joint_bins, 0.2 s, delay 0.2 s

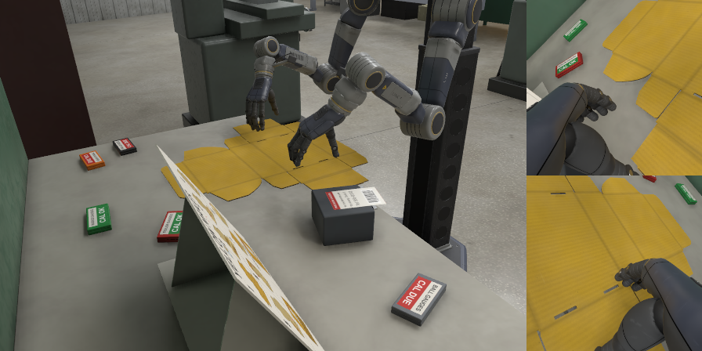R joints 31 26 -32 96 37 -92 -24, 480 -154 857, -16 5 -99, 78 62 -9, 96, tips 15 -12 123, 21 106 124, 4 106 125, -13 107 122, -28 104 102. L joints 25 34 -8 90 29 -96 -24, 537 262 907, -8 -10 -99, -94 34 4, 85, tips 15 3 126, 21 -96 126, 4 -98 125, -12 -96 122, -28 -97 106. Torso joints 574. Base. Camera 1037 1144 1380, -33 -82 -46, -91 40 -6

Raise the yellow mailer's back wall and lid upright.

120 124 125 124 143 132 115 255 128 128 128 128 128 128 128 128 128 128 128 128 128 128 128 131 132 138 113 157 132 108 199 128 126 128 128 129 128 128 128 128 128 130 128 128 130 129 128 128 128 128
